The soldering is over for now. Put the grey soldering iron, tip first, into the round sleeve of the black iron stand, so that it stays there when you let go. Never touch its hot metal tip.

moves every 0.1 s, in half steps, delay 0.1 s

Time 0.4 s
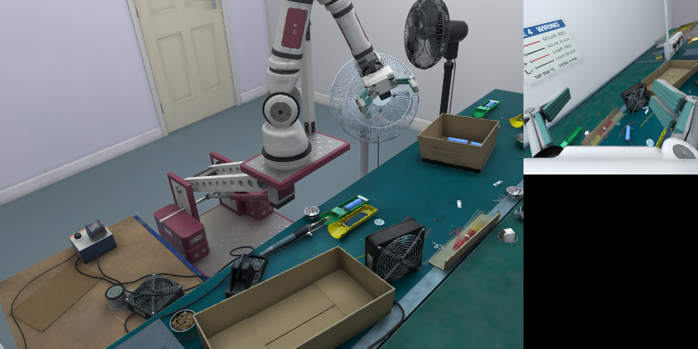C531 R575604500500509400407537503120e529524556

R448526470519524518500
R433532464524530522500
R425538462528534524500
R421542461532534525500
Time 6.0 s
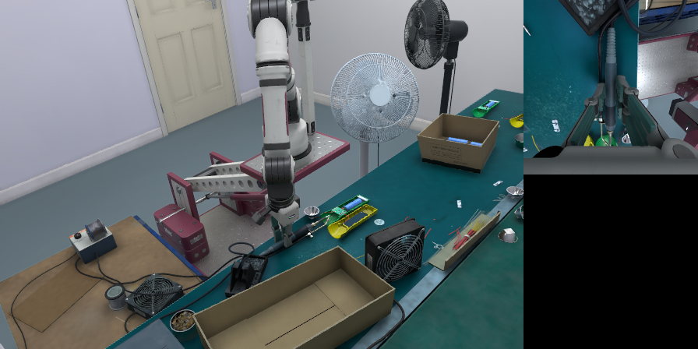C531 R497679465501598519445484582017e500543496

R496492498525506460500
R496490496524510458500
R501492492519518461500e434542474
R503498486517526467500e442542475
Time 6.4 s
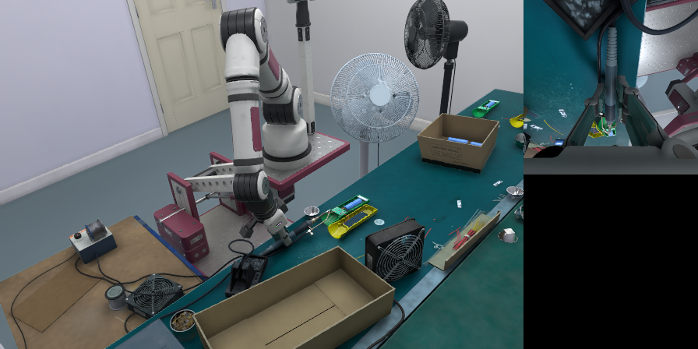C531 R496678464526591534447485583017e487548492

R506498480514534473500
R506494478510540479500
R506482476505542486500
R506470474500542494500
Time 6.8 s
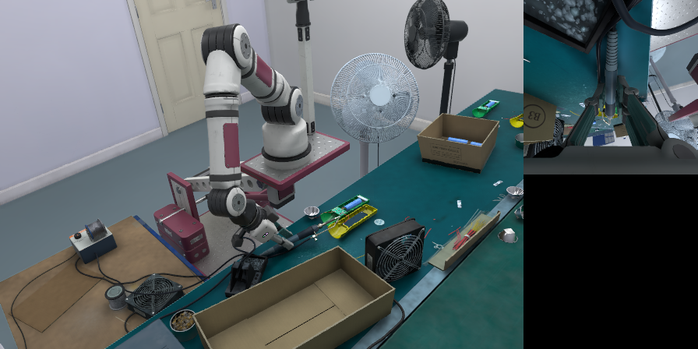C531 R497678459551581529471484594016e475555489

R504460480500534498500
R501456488500524500500
R500464494500512500500
R500478500
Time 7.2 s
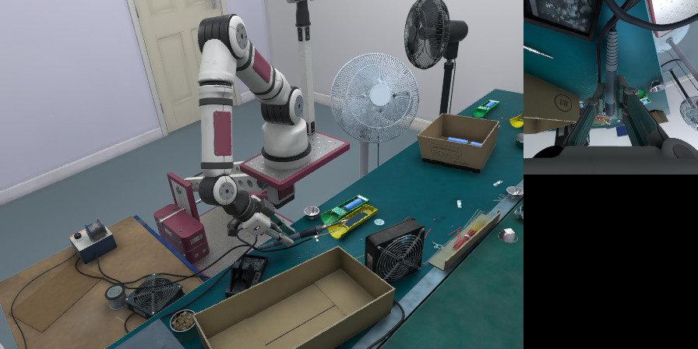C531 R498670456556580519489485598016e475549494

R500488500
hold
hold
hold
R497488508500504500500
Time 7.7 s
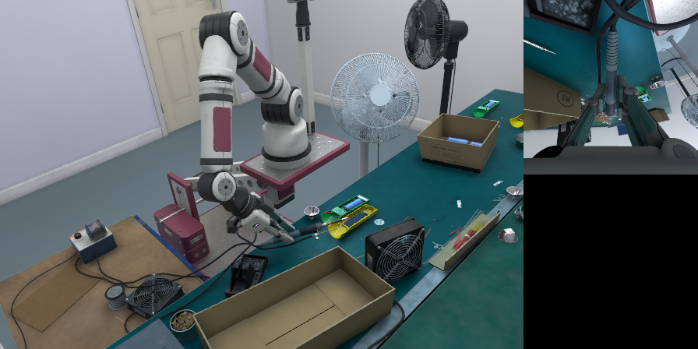C531 R498669455556580519489484598016e476549495

R495478514500510500500
R491470517500522500500
R488468519500536500500
R486466523500548500500
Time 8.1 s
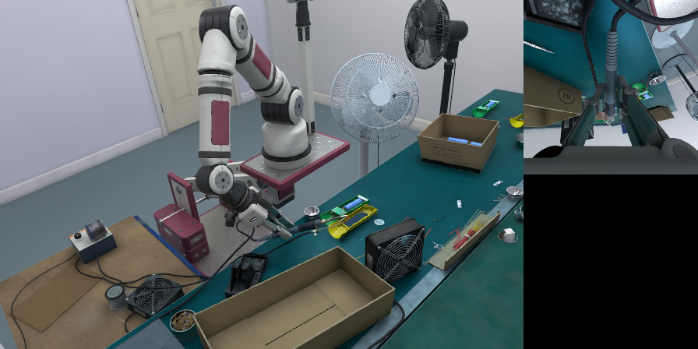C531 R497665458558580512501485599016e476543502

R486466525500554500500
R486468527504556504500
R488470529507556509500
R488472529511554515500
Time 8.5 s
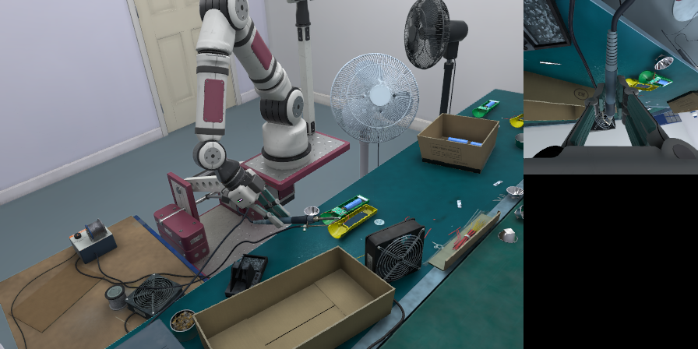C531 R494658463556582489541484590016e480534516

R486476527515552517500
R488478525517552517500
R486480525521552518500
R486482523523550516500
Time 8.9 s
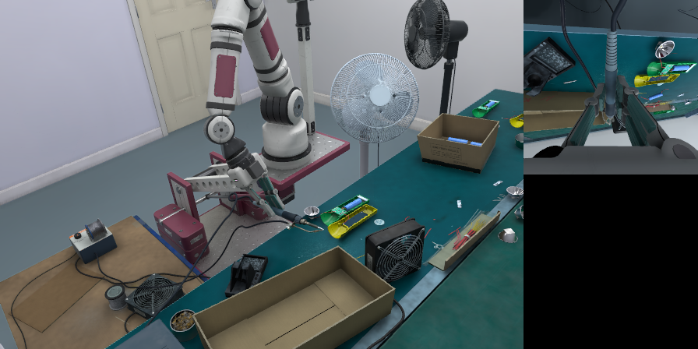C531 R491654468541588479571483569016e488528526

R486484523525550514500
R486486521525552510500
R486488519525552510500
R487490517525550514500
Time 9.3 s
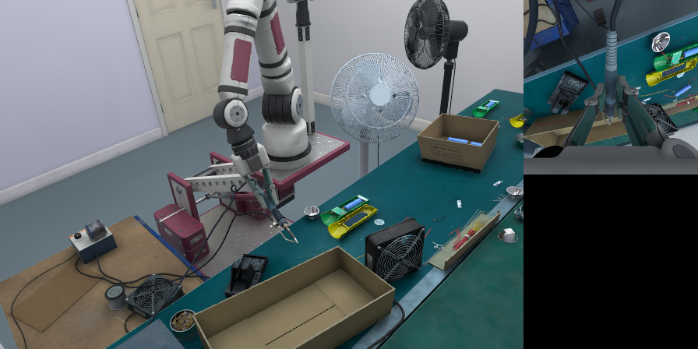C531 R488651472524595482592483535016e496524534

R489492515524546520500
R493494511517530532500
R497496510514514543500
R500496506512504549500
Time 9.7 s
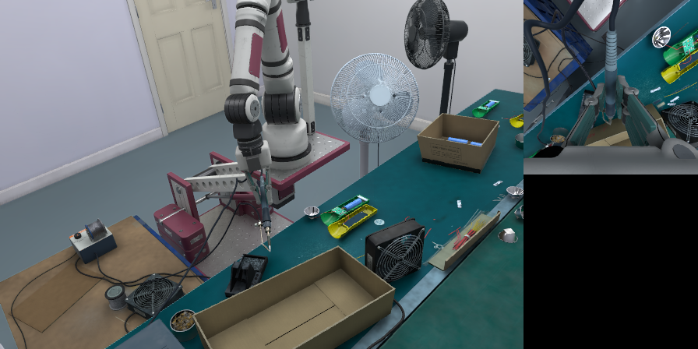C531 R486650475504600493600496503016e501524535

R500498504512498553500
R502498504511496555500
R500498504513496557500
R500498502515494557500
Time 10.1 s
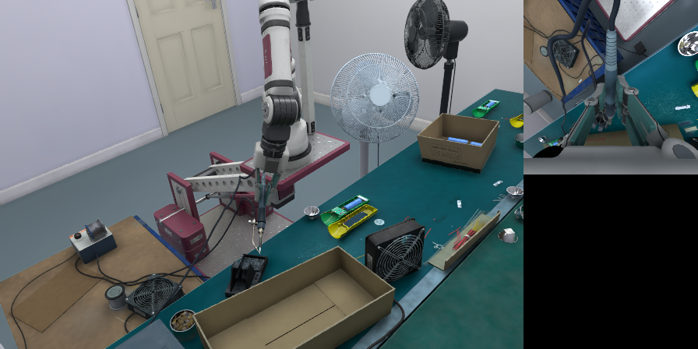C531 R486650475462593501593537505016e511526528

R500500502515490557500
R500502504517488558500
R500502504517486556500
R500502502518484554500
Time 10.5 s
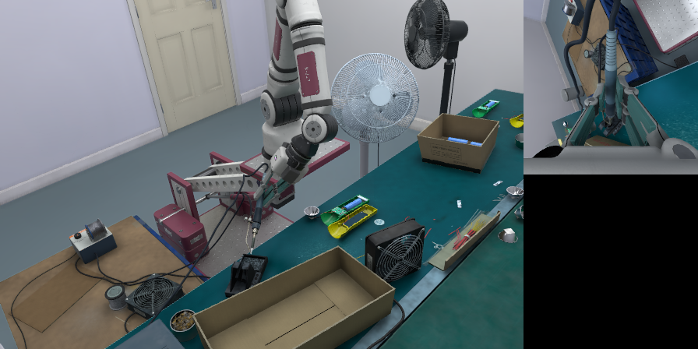C531 R486651475427569506568571517016e527534513

R500502504518484554500
R500502504518482554500
R500504504516480551500
R500504504514480545500e574580454
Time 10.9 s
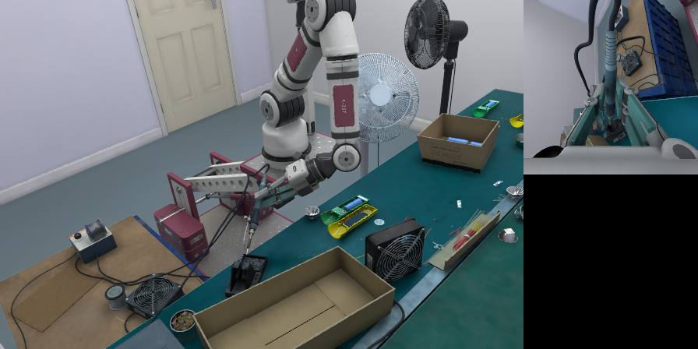C531 R487652475406535500533588533016e545549501

R498502504515482541500
R498502504511486533500
R498502502508490527500
R498502502504492518500
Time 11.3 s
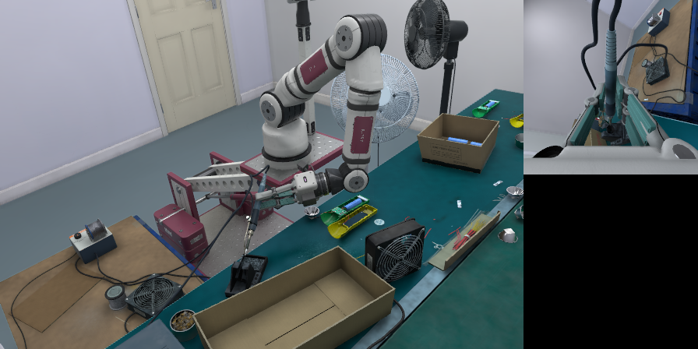C531 R486654475401508490503590543016e557564495

R498500500503496510500
R498498500503498506500
R498498502
hold
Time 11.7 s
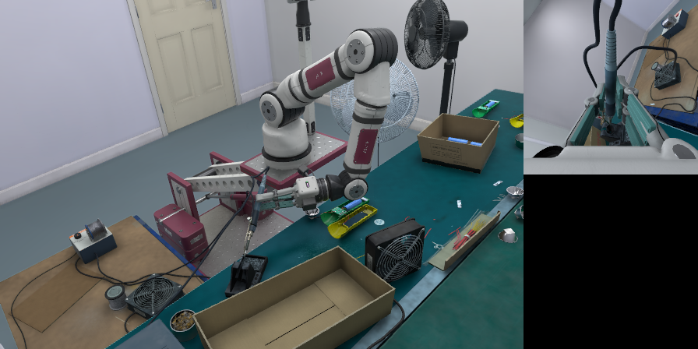C531 R486655475401501487495589546016e560568493

hold
hold
R498498498
R499500492
R499504486498500500500
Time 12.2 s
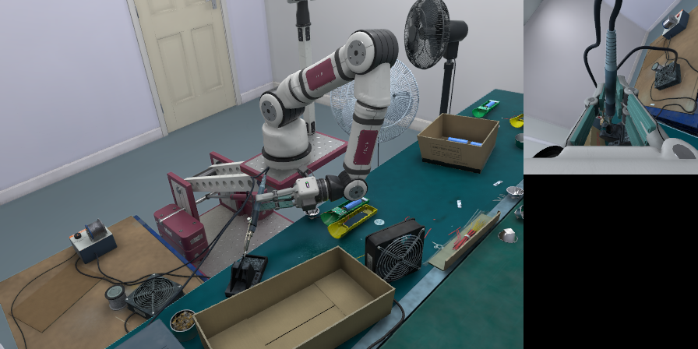C531 R486655475401501487495589546016e560568493

R500506480
R498510476498500502500
R496512474
R494510475498500500500
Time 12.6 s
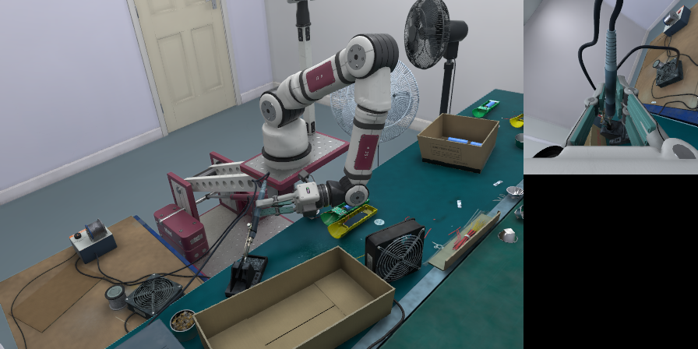C531 R486657470401500487494589544016e560572490

R492510475
R490510473
R490510473
R492510475
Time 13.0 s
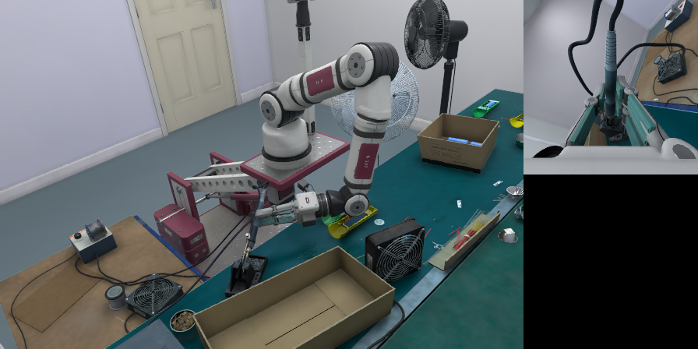C531 R484660463401500487495590544016e559575487

R492510475
R492508477
R492506479
R493504483
